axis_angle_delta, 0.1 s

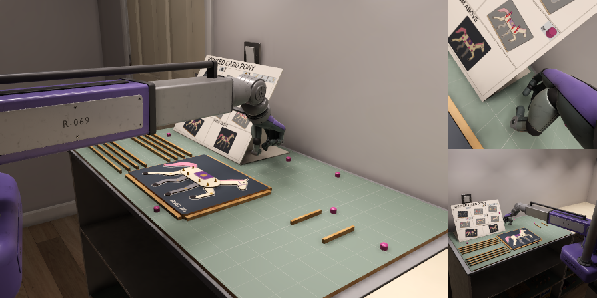R 763 334 50, -2 0 -100, 86 51 -2, 8, tips 17 28 104, 18 66 105, 6 36 87, -9 32 79, -18 32 70. Base. Camera 206 -639 452, 39 86 -33, 91 -41 0

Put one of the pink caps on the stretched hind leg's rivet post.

position: 6.3 0.9 -0.4; rotation: -0.01 -0.16 0.99 6.4; gripper: 0.1; thumb: 0.0 0.4 -0.1; index: 0.1 -0.5 -0.2; middle: 0.0 0.0 -0.1; ring: 0.0 -0.1 -0.2; little: 0.1 0.0 -0.1
